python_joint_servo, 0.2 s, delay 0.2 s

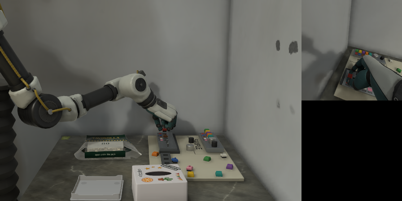R joints 25 5 78 -8 -58 59, 624 -284 50, 34 32 -88, 67 -74 0, 5, tips 15 32 125, 15 60 126, 7 44 70, -10 40 62, -22 40 57. Torso joints 345. Camera -384 -1154 411, 72 67 -19, 68 -73 1
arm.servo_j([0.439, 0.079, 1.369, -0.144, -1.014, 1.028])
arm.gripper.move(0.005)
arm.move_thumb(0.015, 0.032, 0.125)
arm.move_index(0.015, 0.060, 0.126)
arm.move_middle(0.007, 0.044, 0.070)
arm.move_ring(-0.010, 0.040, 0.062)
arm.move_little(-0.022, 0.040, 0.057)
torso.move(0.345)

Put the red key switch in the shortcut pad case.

arm.servo_j([0.435, 0.089, 1.350, -0.107, -0.982, 0.988])
arm.gripper.move(0.000)
arm.move_thumb(0.015, 0.035, 0.124)
arm.move_index(0.016, 0.057, 0.126)
arm.move_ring(-0.010, 0.041, 0.063)
arm.move_little(-0.021, 0.040, 0.057)
